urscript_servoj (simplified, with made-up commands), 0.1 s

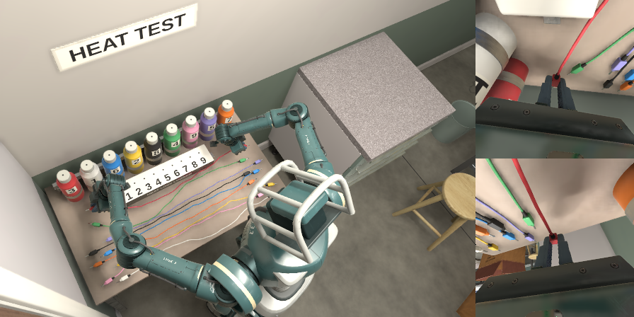R joints 85 38 -113 90 78 -98 -11, 433 -308 65, -22 -52 -83, 92 -40 1, 13. L joints 85 27 -112 57 69 -71 -76, 630 328 69, 21 43 -88, -90 43 -1, 13. Torso joints 402. Base. Camera 47 435 1545, 21 -41 -89, -71 -69 15
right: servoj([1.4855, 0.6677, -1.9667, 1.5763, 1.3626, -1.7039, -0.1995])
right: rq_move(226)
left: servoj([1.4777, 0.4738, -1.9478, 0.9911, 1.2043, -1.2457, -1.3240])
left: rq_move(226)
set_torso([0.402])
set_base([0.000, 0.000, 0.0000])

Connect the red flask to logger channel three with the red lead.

right: servoj([1.5423, 0.7286, -1.8844, 1.6193, 1.4441, -1.7206, -0.1645])
right: rq_move(255)
left: servoj([1.5225, 0.4558, -1.8723, 0.8964, 1.3310, -1.3810, -1.2951])
left: rq_move(254)
